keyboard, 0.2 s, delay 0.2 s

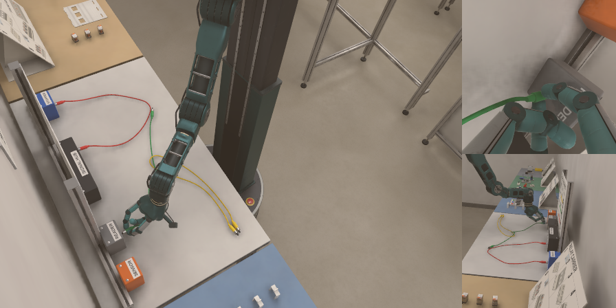R -205 1353 558, -63 67 -39, -56 -75 -36, 20, tips 0 29 107, 11 6 153, -11 7 154. Base. Camera 2256, 8 84 54, 100 -10 0

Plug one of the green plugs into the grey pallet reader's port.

> x15
